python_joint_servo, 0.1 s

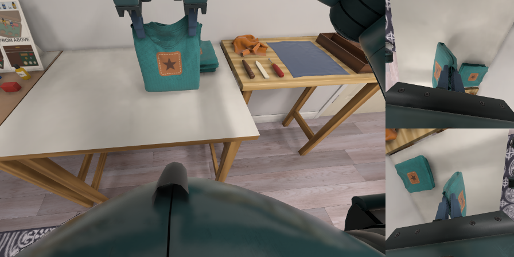R joints 106 13 -82 67 86 -96 -37, 581 -52 1042, 30 1 -95, -95 0 -30, 7. L joints 107 18 -85 70 88 -95 -38, 583 84 1041, 30 0 -95, 95 0 30, 8. Torso joints 290. Base. Head -6 52. Camera 105 -8 1212, 62 -6 -78, -10 -100 0
right.servo_j([1.852, 0.234, -1.439, 1.175, 1.504, -1.674, -0.638])
right.gripper.move(0.007)
left.servo_j([1.871, 0.319, -1.479, 1.224, 1.539, -1.654, -0.669])
left.gripper.move(0.008)
torso.move(0.290)
base.move(0.000, 0.000, 0.000)
head.move(-0.098, 0.901)

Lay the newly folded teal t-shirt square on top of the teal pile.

right.servo_j([1.852, 0.232, -1.439, 1.173, 1.505, -1.676, -0.640])
right.gripper.move(0.004)
left.servo_j([1.871, 0.320, -1.479, 1.224, 1.539, -1.654, -0.670])
base.move(0.026, -0.033, 0.000)
